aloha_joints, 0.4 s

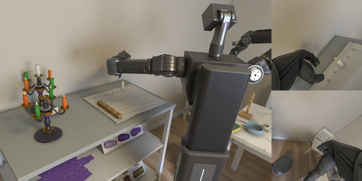R joints -9 128 15 119 99 -46 46, 483 -300 1183, 0 0 -100, 100 0 0, 81, tips 13 -10 103, 18 89 104, 3 90 105, -11 90 102, -24 88 86. L joints 54 72 -58 88 50 -63 56, 554 500 968, 0 0 -100, -82 -57 0, 30, tips 12 -18 105, 20 -60 106, 5 -61 105, -8 -34 55, -18 -33 50. Torso joints 768. Base. Camera -950 397 1543, 91 -3 -42, 1 -100 9
[0.941, 1.251, -1.021, 1.530, 0.864, -1.098, 0.977, 0.37, 0.012, -0.018, 0.105, 0.020, -0.060, 0.106, 0.005, -0.061, 0.105, -0.008, -0.034, 0.055, -0.018, -0.033, 0.050, -0.158, 2.238, 0.265, 2.070, 1.726, -0.809, 0.800, 1.00, 0.013, -0.010, 0.103, 0.018, 0.089, 0.104, 0.003, 0.090, 0.105, -0.011, 0.090, 0.102, -0.024, 0.088, 0.086, 0.768, 0.000, 0.000, 0.000]

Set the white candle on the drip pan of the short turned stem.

[0.992, 1.024, -1.043, 1.333, 0.754, -1.110, 0.990, 0.36, 0.013, -0.018, 0.105, 0.020, -0.060, 0.106, 0.005, -0.061, 0.105, -0.008, -0.034, 0.055, -0.018, -0.033, 0.049, -0.153, 2.236, 0.264, 2.074, 1.727, -0.811, 0.800, 1.00, 0.013, -0.010, 0.103, 0.018, 0.089, 0.104, 0.003, 0.090, 0.105, -0.011, 0.090, 0.102, -0.024, 0.088, 0.086, 0.767, 0.000, 0.000, 0.000]
